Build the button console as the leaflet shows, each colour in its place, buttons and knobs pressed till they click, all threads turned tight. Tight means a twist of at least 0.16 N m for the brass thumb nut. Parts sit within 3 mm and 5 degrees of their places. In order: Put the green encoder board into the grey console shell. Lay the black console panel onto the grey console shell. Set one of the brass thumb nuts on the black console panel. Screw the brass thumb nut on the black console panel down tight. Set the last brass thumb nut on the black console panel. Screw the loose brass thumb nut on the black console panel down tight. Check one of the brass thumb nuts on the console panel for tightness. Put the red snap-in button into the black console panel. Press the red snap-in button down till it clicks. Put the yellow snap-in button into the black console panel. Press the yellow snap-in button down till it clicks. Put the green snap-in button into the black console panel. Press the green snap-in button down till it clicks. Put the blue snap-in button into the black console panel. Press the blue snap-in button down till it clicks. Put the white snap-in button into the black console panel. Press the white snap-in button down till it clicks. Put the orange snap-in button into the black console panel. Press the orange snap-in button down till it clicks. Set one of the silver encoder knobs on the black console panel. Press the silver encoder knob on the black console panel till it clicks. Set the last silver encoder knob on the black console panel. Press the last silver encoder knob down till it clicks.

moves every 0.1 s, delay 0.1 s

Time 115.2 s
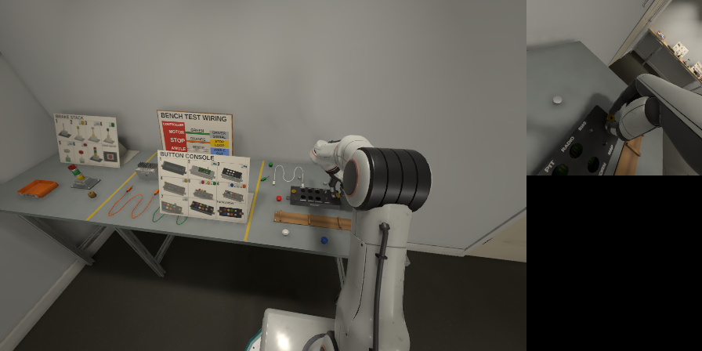C542 R587664401501600500600499506007t520545677i523584678m510564598r486559589l469557580e546550303 E508541

Rt503496500i499505500
Rt501496500
Rt495498499i506503499
Rt486503500i512498500
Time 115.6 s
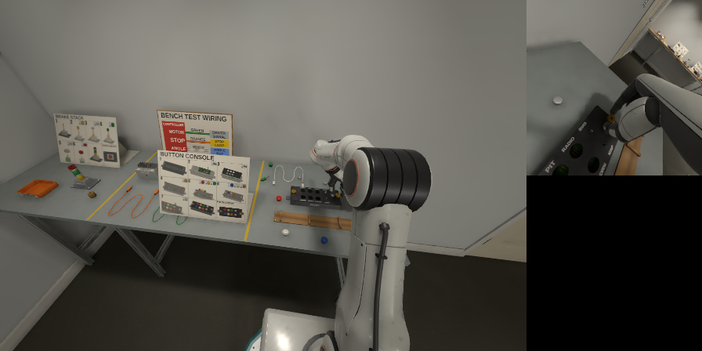C542 R587663401501600500600499506013t522541677i522588678m510564598r486559589l469557580e546550303 E508541

Rt483507500i516494500
Rt487509500i512491500
Rt496509499i504491499
Rt505511499i497490498
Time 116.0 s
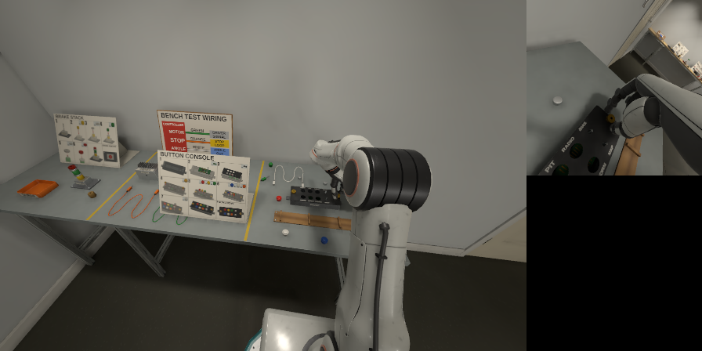C542 R587663401501600500600499506003t504549677i540581678m510564598r486559589l469557580e546550303 E508541

Rt509511498i494489497
Rt510507499i495493498
hold
Rt510505499i495494497
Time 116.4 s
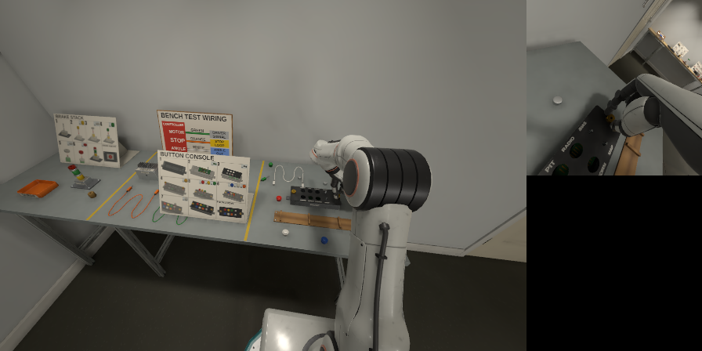C542 R586663401501600500600499506000t507552677i536577678m510564598r486559589l469557580e546550303 E508541

Rt511506499i494495497
Rt512506498i493495497
Rt513508498i493494497
Rt513509497i494492497
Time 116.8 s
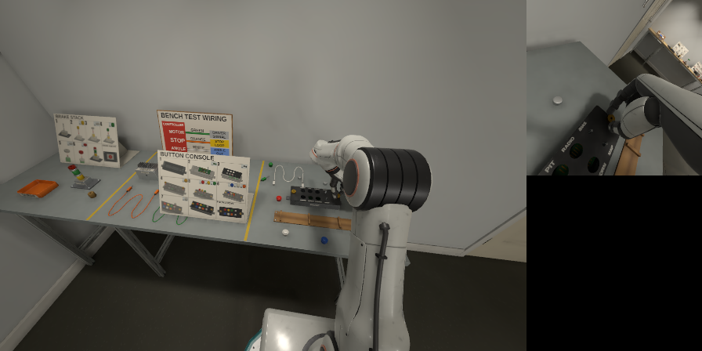C542 R587663401501600500600499506004t512548677i530582678m510564598r486559589l469557580e546550303 E508541

Rt512511497i495491497
Rt511512497
Rt505500500i498501500
Rt503497499i499504500
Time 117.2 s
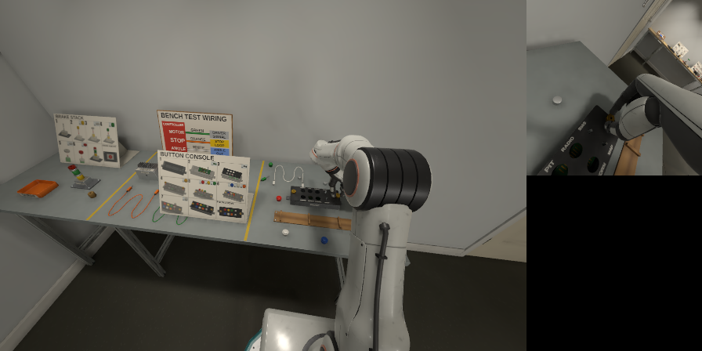C542 R587663401501600500600499506007t521545677i522584678m510564598r486559589l469557580e546550303 E508541

Rt501496499i499505500
Rt497497499i503503499
Rt489500500i510500500
Rt484505500i515495500
